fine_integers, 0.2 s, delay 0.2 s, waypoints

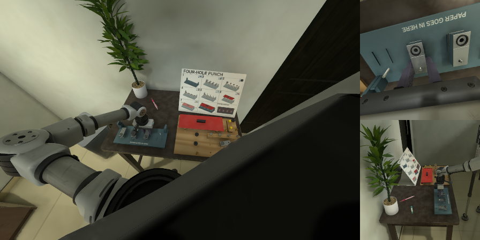R 688 -40 38, 2 -1 -100, 56 83 0, 27. Camera 235 -35 702, 53 -28 -80, -47 -88 0
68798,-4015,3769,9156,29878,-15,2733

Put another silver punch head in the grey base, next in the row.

68777,-4029,3740,9168,29931,-20,3232
